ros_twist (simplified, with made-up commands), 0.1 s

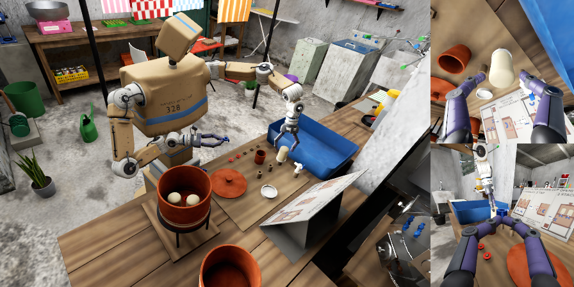R 354 32 192, 70 71 9, 71 -70 1, 0, tips 0 -7 146, 0 7 146. L 565 316 122, 18 -19 -97, 72 69 0, 62, tips 0 40 146, 0 -38 146. Base. Camera 901 -636 907, -50 57 -65, 70 71 9

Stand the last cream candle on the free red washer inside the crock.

right_twist: {linear: {x: 0.000, y: 0.000, z: 0.000}, angular: {x: 0.00, y: 0.00, z: 0.00}}
right_gripper: {position: 0.000}
right_thumb: {thumb_x: 0.000, thumb_y: 0.000, thumb_z: 0.000}
right_index: {index_x: 0.000, index_y: 0.000, index_z: 0.000}
left_twist: {linear: {x: 0.000, y: 0.000, z: 0.000}, angular: {x: 0.00, y: 0.00, z: 0.00}}
left_gripper: {position: 0.052}
left_thumb: {thumb_x: 0.000, thumb_y: 0.000, thumb_z: 0.000}
left_index: {index_x: 0.000, index_y: 0.000, index_z: 0.000}
cmd_vel: {linear: {x: 0.000, y: 0.000}, angular: {z: 0.00}}
